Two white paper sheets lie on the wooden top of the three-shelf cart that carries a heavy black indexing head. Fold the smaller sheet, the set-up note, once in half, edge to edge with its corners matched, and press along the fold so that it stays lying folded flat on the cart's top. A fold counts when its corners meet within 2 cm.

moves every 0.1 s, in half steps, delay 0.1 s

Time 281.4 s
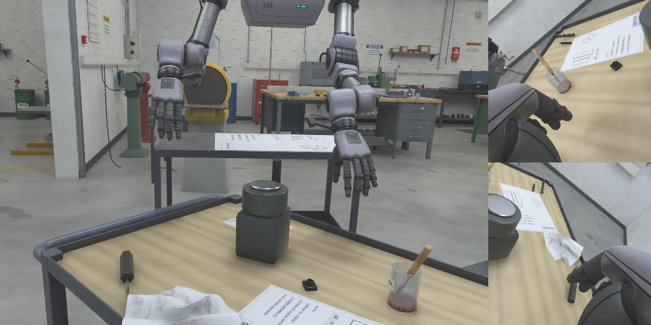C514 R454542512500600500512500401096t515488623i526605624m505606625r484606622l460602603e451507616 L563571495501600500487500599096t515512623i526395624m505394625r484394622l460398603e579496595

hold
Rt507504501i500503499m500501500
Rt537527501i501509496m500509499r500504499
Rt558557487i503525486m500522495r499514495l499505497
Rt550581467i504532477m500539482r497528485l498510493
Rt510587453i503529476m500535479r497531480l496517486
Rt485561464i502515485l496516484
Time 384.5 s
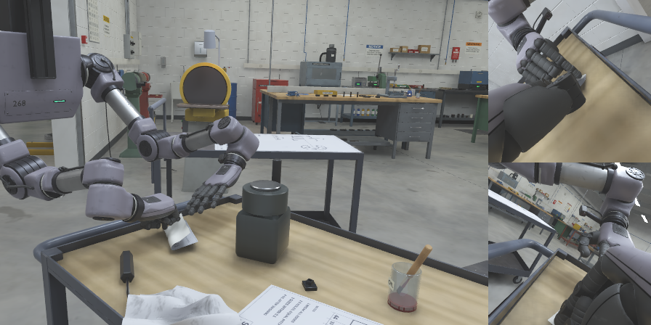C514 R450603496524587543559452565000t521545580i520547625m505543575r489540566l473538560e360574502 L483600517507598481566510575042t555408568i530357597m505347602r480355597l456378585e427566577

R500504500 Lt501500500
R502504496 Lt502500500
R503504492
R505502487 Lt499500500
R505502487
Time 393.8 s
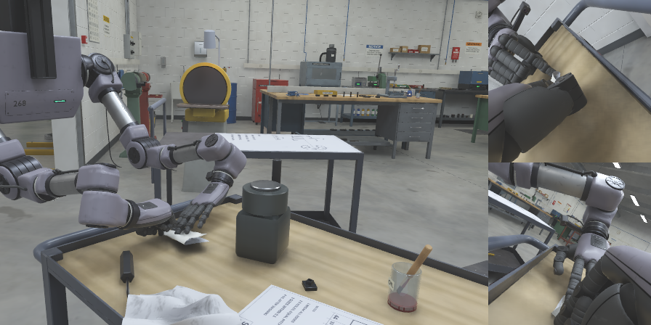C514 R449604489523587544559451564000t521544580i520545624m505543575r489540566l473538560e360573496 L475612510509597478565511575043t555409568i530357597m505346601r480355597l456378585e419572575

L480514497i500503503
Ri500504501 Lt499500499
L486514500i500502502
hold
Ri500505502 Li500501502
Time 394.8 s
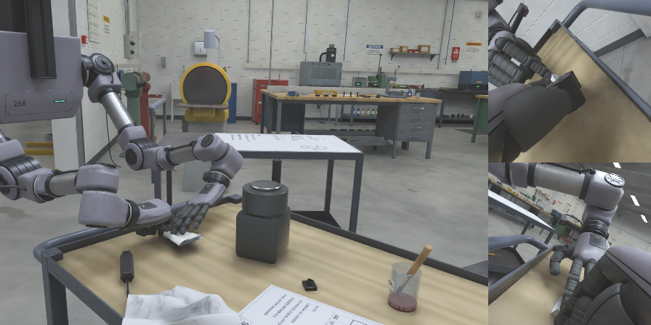C514 R449604489523587544559452564000t521544580i520546624m505543575r489540566l473538560e360573496 L473612509509597478566511575043t556409568i530356596m505346601r480355597l456378585e417573574

R493496501497500500500 L497512506509504495500i499506506r500500499
R490490498 L500510508r500499498
R486484494 L504506510t501500500i499505505r500498497
R483480491i500499500 L507502510t502500500i499507507r500496495
R480476491i500497499 L507496507
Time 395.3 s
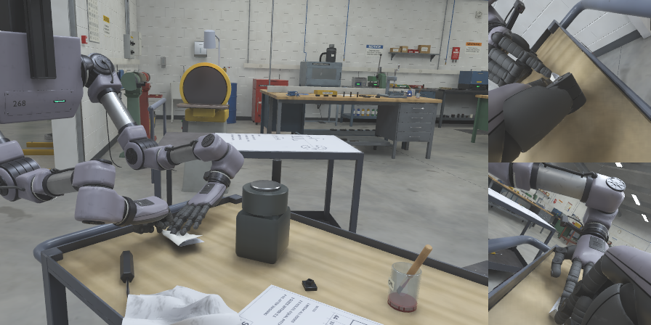C514 R447602488523587543559452565000t521544580i521551626m505543575r489540566l473538560e359574496 L473612510509597480567509574043t555408568i530356595m505345600r480356598l456378585e418573574

R483478491i500497499 L507490504t499500500i500503503r500498497
R486484494i500498499 L506486503i500500501r500501500
R492492497 L506478503i500498498r500502502
L507470504r500502502
R500500500 L510466507t501500500
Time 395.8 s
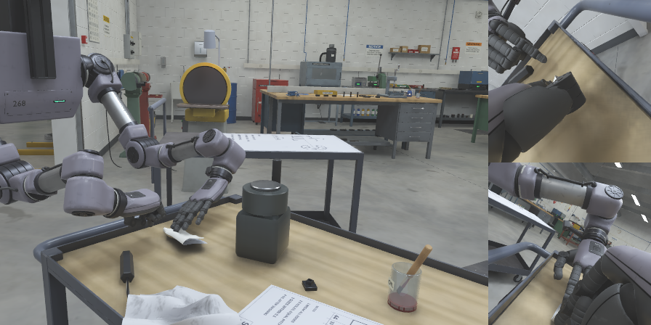C514 R443597486523587543559452565000t521544580i520547624m505543575r489540566l473538560e356575495 L475608511511598481567507574041t555408568i530357598m505347602r480354595l456378585e419571574

L514464509t502500500
L518468513
L521474516t499500500
L515484513
hold
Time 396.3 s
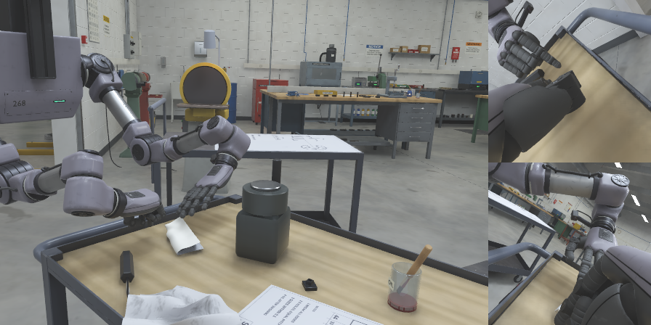C514 R443597486523587543559452565000t521544580i520547624m505543575r489540566l473538560e356575495 L479599514511598482567506574042t556408568i530357597m505347602r480355597l456378585e423569575

hold
Lt501500500
L503500500499500501500t502500500
R500502497 L507500502496498504500
L508502503493496504500t499501500
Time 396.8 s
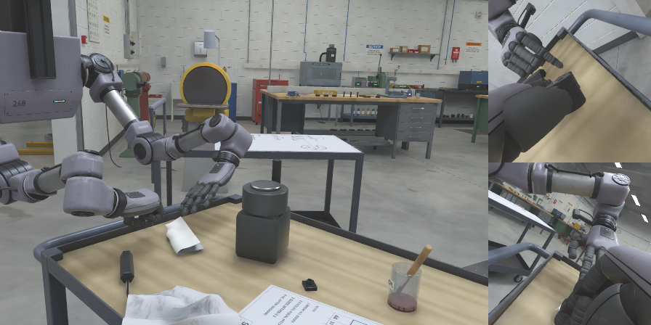C514 R443597486523587543559452565000t521544580i520547624m505543575r489540566l473538560e356575495 L479599515511598481567507574042t556408568i530357597m505347602r480355597l456378585e424568575

L504502502
hold
hold
Lt501499500
R503500492501502499500 L500500492501498501500t502499500
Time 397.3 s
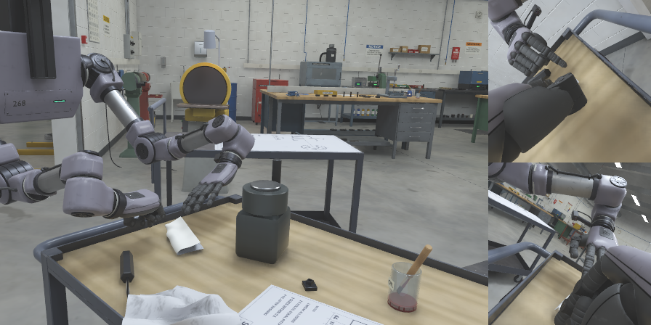C514 R443597486523587543559452565000t521544580i520547624m505543575r489540566l473538560e356575495 L481599515509597478566510575043t555409568i530357597m505347602r480355597l456378585e425568577

R509500478499506496500 L501500475501494501500
R513498461495510494500 L503498456503490503500t499500500
R517496448493514493500 L503496448503486503500
R522498444493516493500 L503496448503486503500
R523502446492516491500 L503498453503486503500
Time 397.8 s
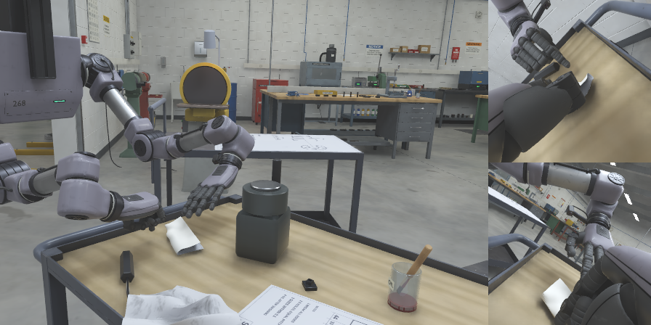C514 R446597478530587539562452562000t521545580i520547624m505543575r489540566l473538560e356574490 L481598507508598481560510579042t555408568i530357597m505347602r480355597l456378585e425565571

R524502456493514493500 L503498462501490501500t501500500
R521504464493512493500 L501498472501492501500t502500500
R517506471495510494500 L501498483
R512504478494508497500 Lt499500500
R507502488
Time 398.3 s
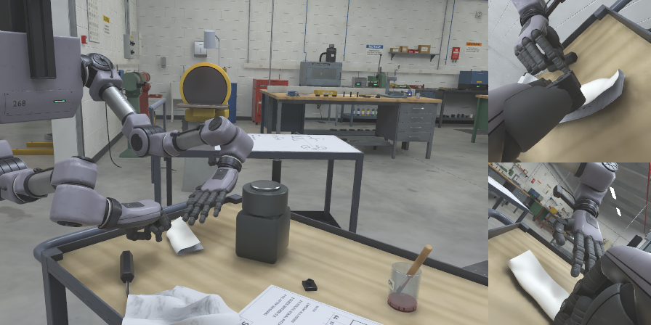C514 R452598465539587529566451557000t521545580i520547624m505543575r489540566l473538560e357570485 L482598497508598484552510585042t556409568i530357597m505347602r480355597l456378585e425560564

R504502496499502499500
hold
Lt501500500
Lt502500500
R501498501 L507502499499496499500
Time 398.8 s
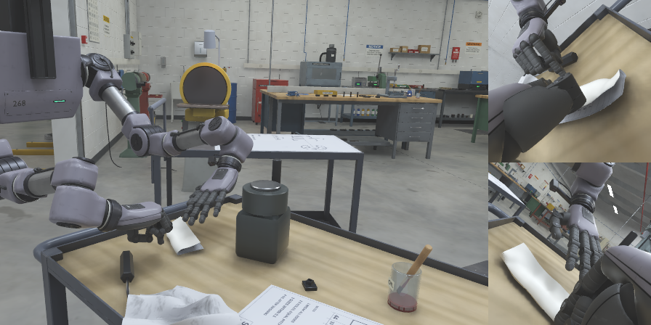C514 R453598464541587527567451556000t521545580i520547624m505543575r489540566l473538560e357570485 L481598497508598483552510585042t555409568i530357597m505347602r480355597l456378585e425560564

R508494503499502499500 L518504499497490497500t499500500
R520492509496510498500 L526510498497484497500
R535490517494520497500 L531518498499480496500
R544492524494520497500 L525528501499480496500
R547494524 L514536500497486497500t501500500
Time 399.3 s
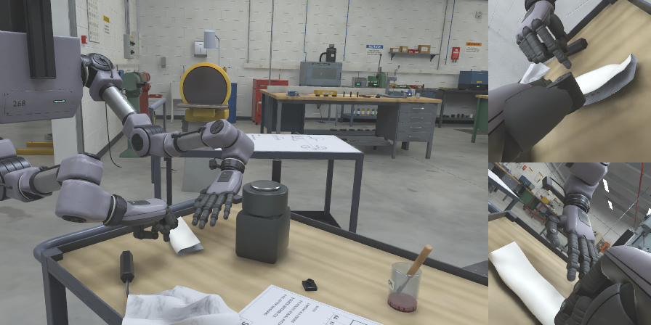C514 R458596465544587522570452552000t521545580i520547624m505543575r489540566l473538560e358571489 L487600497512598483543510590042t555408568i530357597m505347602r480355597l456378585e425560565

R542500518 L507538499499492499500t502500500
R534510512 L504530496
R521518508 L503518497t499500500
R508522506 L500508500
R501524501
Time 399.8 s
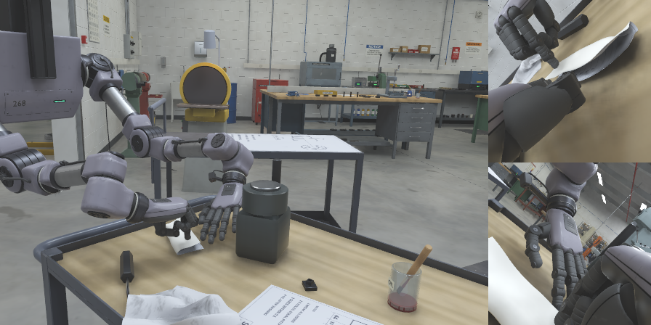C514 R468598470545587519572452550000t521545580i520547624m505543575r489540566l473538560e365567492 L489609496514598483536511593042t556408568i530357597m505347602r480355597l456378585e425561566

R500524500
R499518499 Lt501500500
R500512500 Lt502500500
R500508500
Lt499501500
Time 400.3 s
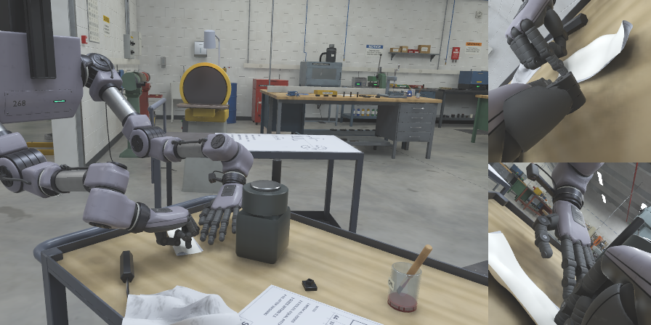C514 R468603470545587519572452550000t521545580i520547624m505543575r489540566l473538560e365566492 L489609497514598483536511593042t556408568i530357597m505347602r480355597l456378585e425561566

Ri500499500
hold
hold
L495506494t501499500
R499504501503502500500 L488512490t502499500
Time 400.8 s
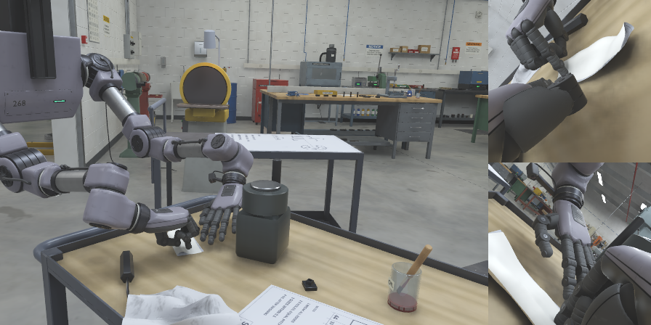C514 R468603470545587519572452550000t521545580i520547624m505543575r489540566l473538560e365566492 L489609496514598483536511593043t555409568i530357597m505347602r480355597l456378585e425561566

L489514491
L493512496t499500500
L496510498
L497512500
L497512500501500501500
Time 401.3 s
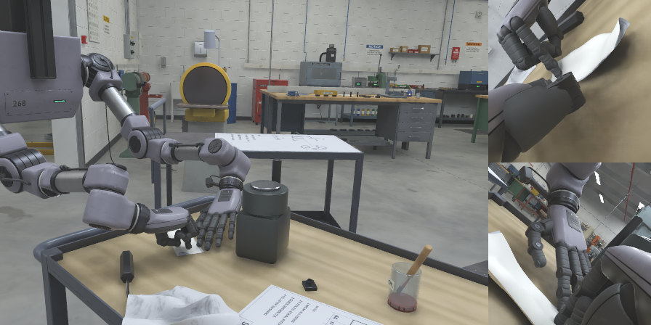C514 R468603470546587519572451549000t521545580i520546624m505543575r489540566l473538560e364567492 L487612495514597483536511593042t555409568i530357596m505347602r480355597l456378585e423562565

Ri500501500 L499510501t501500500i500501502
R496504498 Lt502500500i500503504
R493504498 L497508500i499505506
R490504498i500500501 Lt499500500i499507508m500502503
R490502498i500498500 Li499509510m500503503
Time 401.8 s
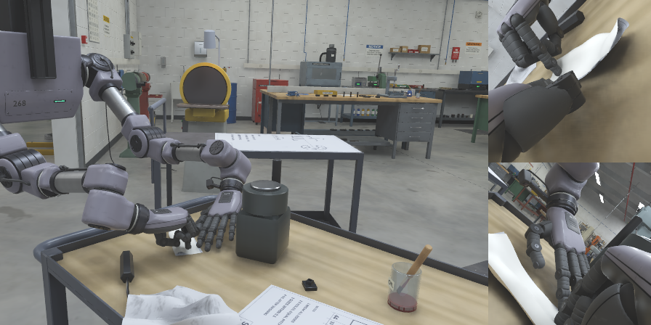C514 R468603470546587519572451549000t521545580i520548624m505543575r489540566l473538560e364567492 L487613494513597482536512592043t556409568i531355595m505346601r480355597l456378585e424561565

R489502497i500499499 Li499510511m500503503
R490504495 Li499511511
R490504495 L498510504506498497500t501500500i499509509
R492502497i500495498 Lt502500500i499507507m500500499
Lm500499498
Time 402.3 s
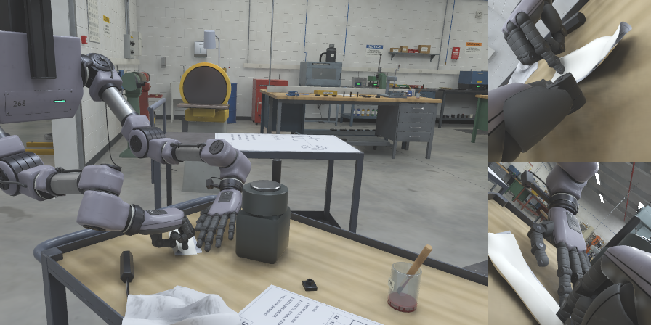C514 R466603469546587519572451549000t521545580i521549625m505543575r489540566l473538560e363569492 L487612494513597481536513592041t555409568i530357597m505348603r480355597l456378585e424561565

Ri499493498 Lt499500500i499506506m500497497
Ri499491497 Lm500499499
Ri499491496
Ri499493496 L498508504i499508508m500501501
R496504501499498501500i500495497 Lt501500500i499509510
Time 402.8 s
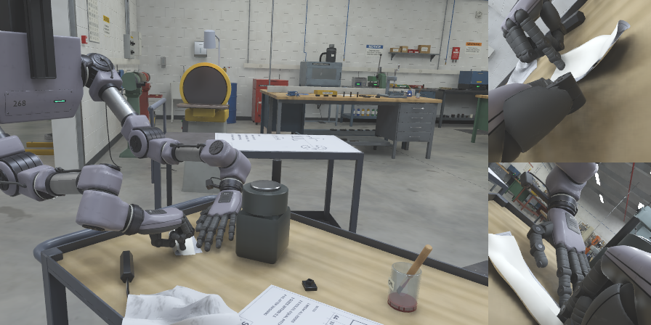C514 R466603469546587519572451549000t521544580i520544623m505543575r489540566l473538560e362569492 L487613494513597482536512593042t555408568i530356596m505346601r480355597l456378585e424561565

R493504498i500495498 Lt502500500i499510511m500500501
R492504500499498501500
R492504500i499493497 Lt499500499i499511511
R493504498i500495497 Li499509509
Ri500496498 Li499507507
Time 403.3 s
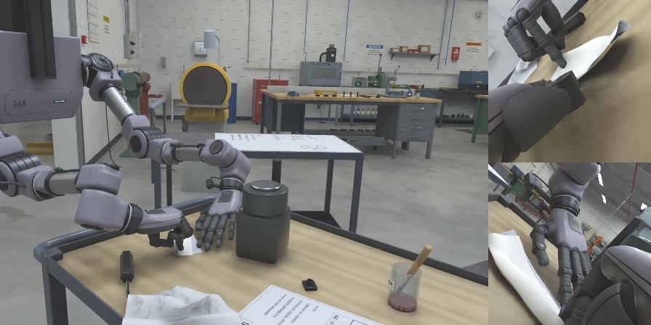C514 R465603468545587519572452550000t521544580i520543623m505543575r489540566l473538560e362569492 L487612494513597481536513592042t556408568i530357597m505346602r480355597l456378585e424561565

R497502500i500495498 Li499506506
R501498504 Lt501500501i499506506
R505492506 Lt502500501
R510482507i500497498 Li499507507
R511472506i500498499 Lt499500500i499508508
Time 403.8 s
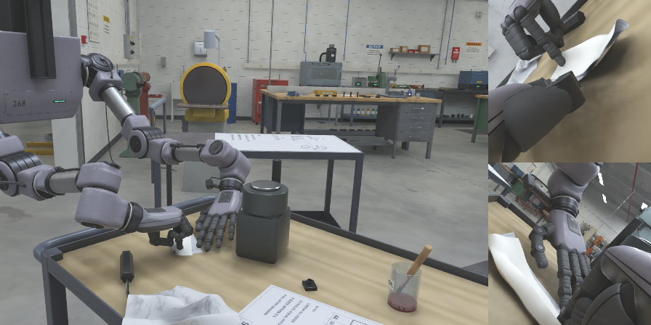C514 R465602469545587519572452550000t521544580i520542622m505543575r489540566l473538560e362569492 L487613494513597482536512593043t556408568i530356596m505346602r480355597l456378585e424561565

R506466503i500503501 Li499509509m500499498
R501468501i500505502 Lm500498497
R499482501 Li499507508m500500499
Ri500503501 Lt501500500i499505507m500501501
Ri500501501 Lt502500500i499504506
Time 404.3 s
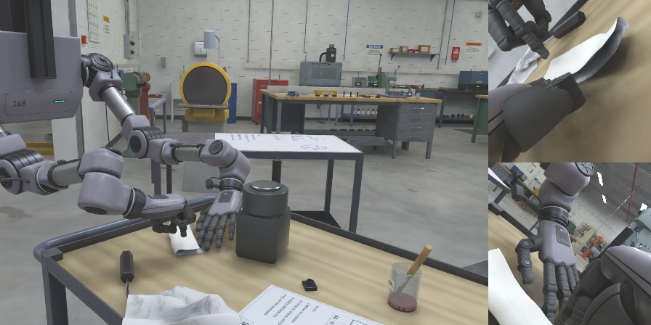C514 R466595469545587519572452550000t521544580i520544623m505543575r489540566l473538560e364568492 L487612494513597482536512593043t555408568i530356596m505346600r480355597l456378585e424561565

Li499506507
Ri500500501 Lt499501500i500504504
Ri500501501 Li500499498m500500501
R497498497 Li501495494
R489490485 L496504504507500496500
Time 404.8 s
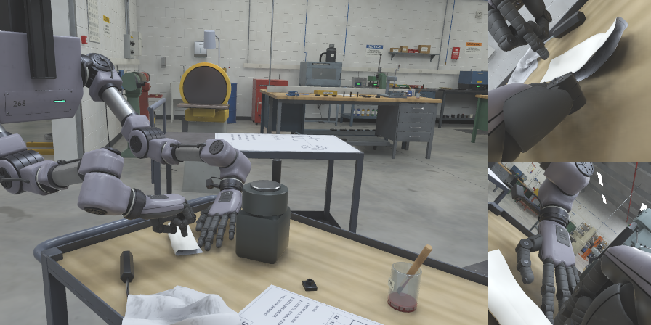C514 R466595469545587519572452550000t521544580i520546624m505543575r489540566l473538560e364568492 L487613494513597482536512593044t555409568i530356596m505346601r480355597l456378585e424561565

R480482470 L494496503507502496500t501499500i501496494
R472476455 L499492501506502497500t502499500i500498497m500499498
R470472451 L501486501i500500501m500496495
R473474457 L504474504t499500500i500501502m500497495
R477478464501502499500i500499500 L504462507501502499500i500502503m500502502
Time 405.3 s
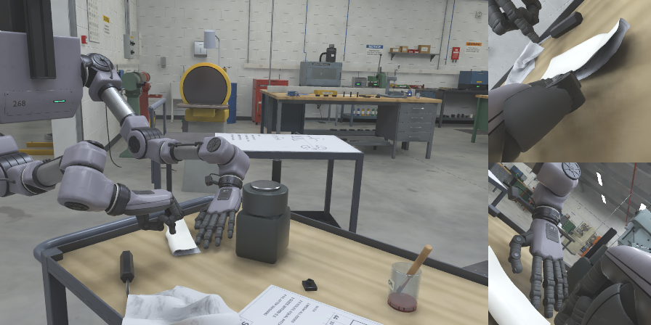C514 R460589459545587519572452550000t521545580i520547624m505543575r489540566l473538560e361568486 L487610495515598485537509593046t557408568i531353593m505343597r480355597l456378585e423562564

R482484473 L503450509501504501500i500503504m500504505
R488490481500500500500i500500501 L497444511501504501500i500501501
R496494490 L497464508t501500500
Lt502500500i500501501
hold
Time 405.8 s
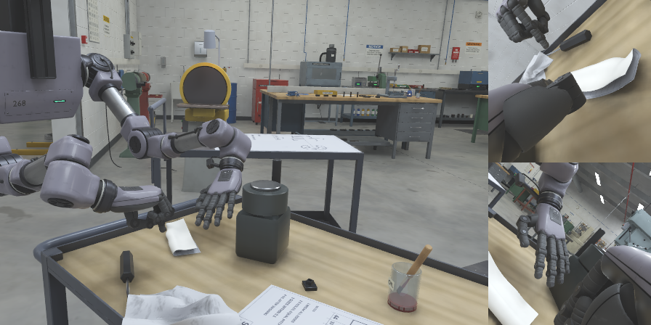C514 R457586454545587519572452550000t521544580i520546624m505543575r489540566l473538560e358567481 L487599498515598485539508592043t555409568i530355595m505346601r480355597l456378585e423562565

Lt499500500
L500498500
L490476507499502501500
R501500499 L480450513497504506500
L475444515498506504500t501500500
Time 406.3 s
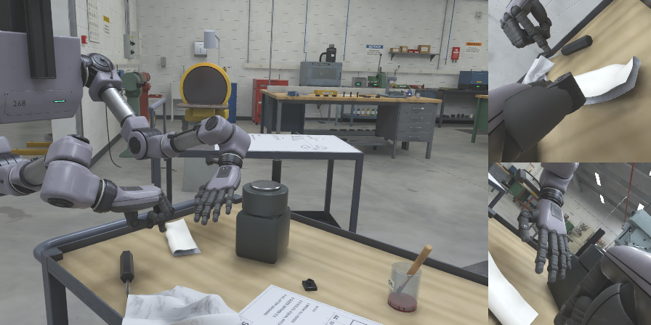C514 R457586454545587519572452550000t521544580i520546624m505543575r489540566l473538560e358567481 L485595498514598484540509591042t555408568i530357597m505346602r480355597l456378585e423562565

L475446515500506503500t502500500
L477456511501504504500
L480462511501504504500t499500500
L486470508
L490480507
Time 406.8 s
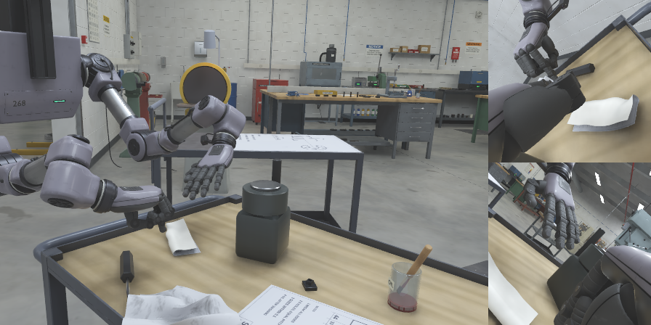C514 R457586454545587519572452550000t521544580i520546624m505543575r489540566l473538560e358567481 L479582502510598484543510589042t556408568i530357597m505346602r480355597l456378585e422564566

L494490503
L497496500t501500500
Lt502500500
hold
R501500501 L500502500t499500500
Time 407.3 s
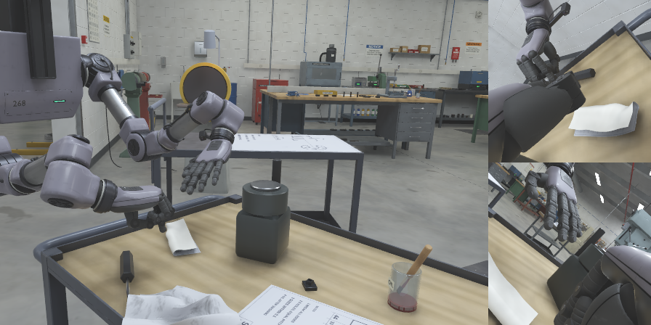C514 R457586454545587519572452550000t521544580i520546624m505543575r489540566l473538560e358567481 L478580502510598484543510589042t556408568i530357597m505346602r480355597l456378585e422564566

R508506512 L507514496
R516514523 L515532489499498499500
R526524536 L525550482500494497500
R532530546 L530564477500492497500t501500500
R534534545 L532568476499490496500t502500500
